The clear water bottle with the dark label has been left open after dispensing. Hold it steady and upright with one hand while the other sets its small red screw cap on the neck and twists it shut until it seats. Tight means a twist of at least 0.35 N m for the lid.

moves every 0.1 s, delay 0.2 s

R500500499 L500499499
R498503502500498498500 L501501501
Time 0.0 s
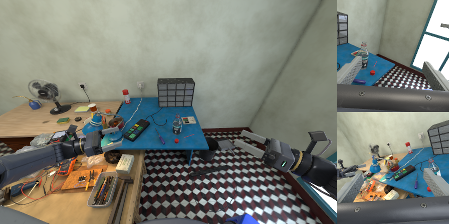C536 R562580315428507569567533567110e560544219 L442603336588507546547487413110e411547254

R494508506500495494495 L503504505500499501500
R487517514501489488500 L507509512500498502500
R480529523503483480495 L512514518500497502500
R475537531506477474500 L515518523499496503500
R472542534508474471495 L516521526499496504500
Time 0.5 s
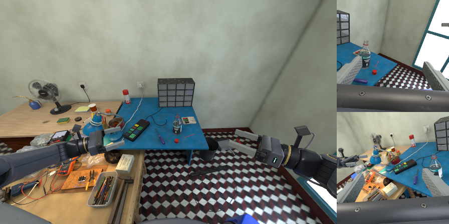C536 R557588321420519557560521577100e567543228 L445606341587509549549487414110e410548257

R471545535511472470500 L518522528500496504500
R472544535514472471496 L517522528500495504500
R473545536516471471500 L517522527499495504500
R475544537517471472495 L517521526499495504500
R475544538519470473500 L518521526499495504500
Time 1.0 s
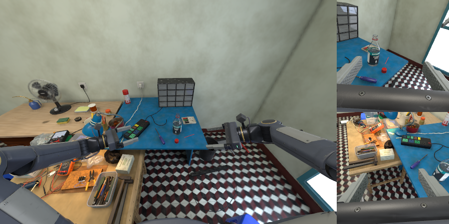C536 R540614342422559520506475597086e579544257 L455620357581516556558490419110e407553269

R477543538520470475496 L518521526500495504500
R478543538520470475500 L518521526500495504500
R479543539521469475495 L518521526499495504500
R480543540521468476500 L519521526499496504500
R481542539520468477496 L519520526500496505500
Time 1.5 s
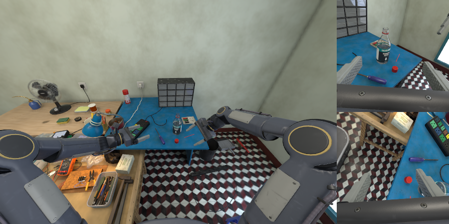C536 R529635361445583509445456571077e575552287 L464630370575522562564493424110e408559282

R482543540519468477500 L519520526500495505500
R484543540518468477496 L519521525499495504500
R486541539517468477500 L519520524499496504500
R489537536516471479500 L518517522500496504500
R492531530513475482500 L516514518500496503500
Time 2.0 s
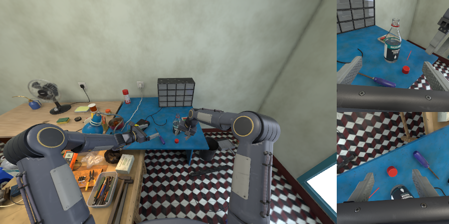C536 R519659382476596515404475510069e559565309 L474642384569529567570498429110e412568296

R496526524510480485497 L513512514
R498518517507486489500 L509508510500499501500
R500511510504491493500 L506504506
R501505505503495496500 L503501502
L501500500
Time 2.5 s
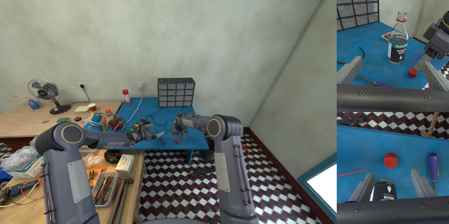C536 R516672394493596526404501473066e547574317 L480648392565531569573500431110e417573303

hold
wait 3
L501499498
R501498498
hold
hold
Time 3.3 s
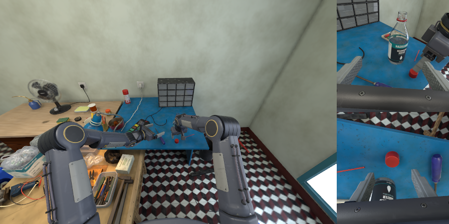C536 R516672395494596527404501472066e547574317 L480648392565531569573500432110e417573303

hold
R500509501495500499495
R500519504490500498489
R500527504487500497500 L500499499
R500529503486500497485
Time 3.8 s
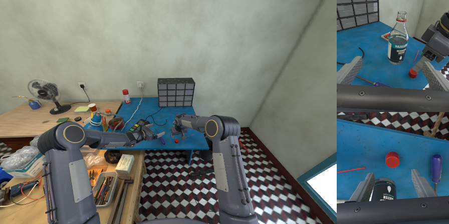C536 R516674395495597522404501472066e546579321 L480648392565531569573500432110e417573304

R500526500487500497500
R500522499489501497500
R500514499
R500508499499500500460
R501503499500500500460
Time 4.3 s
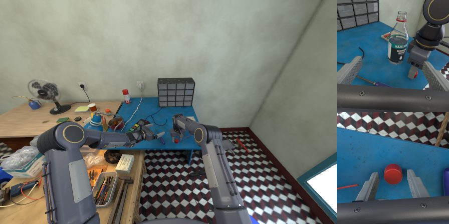C536 R516688396500600500404500473051e540598328 L480648392565531569573500432110e417573303

R500501499500500500463
hold
R500499498501499500500
R501495497501496500500
R501488496502491499500
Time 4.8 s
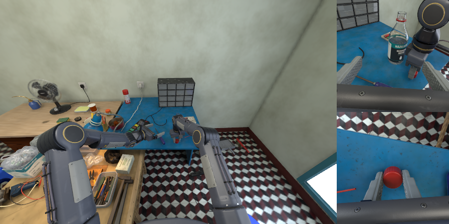C536 R516689396500600500404500473033e540599329 L480648392565531569573500432110e417573303

R502476496503482498500
R503465494504473497500
R506456493505466496500
R507451493506462494500 L502500500
R508449494505460493500 L506503503
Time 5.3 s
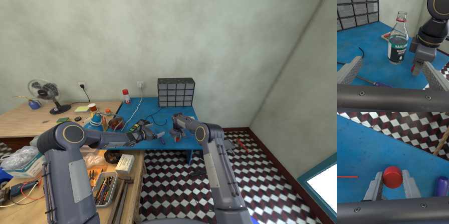C536 R517678394503600505417505444033e544585323 L480648392565531569573500432110e417573303

R508448495504460491500 L512507507
R509449496504461490500 L523514514
R509450497504461490500 L532519521
R510449498503461489500 L537522525
R510451499503463488500 L537522527
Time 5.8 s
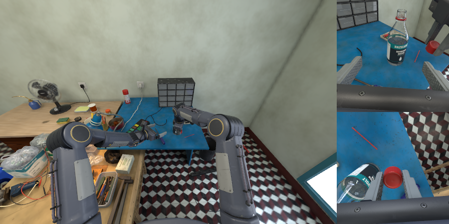C536 R521648392509597521486522403033e551568313 L489654398565531569573500431110e422579311

R508457499502468488500 L535520525500499500500
R507465499502474490500 L530517522
R505476499501482493500 L521512516
R503485499500489496500 L512507509
R501494499500495498500
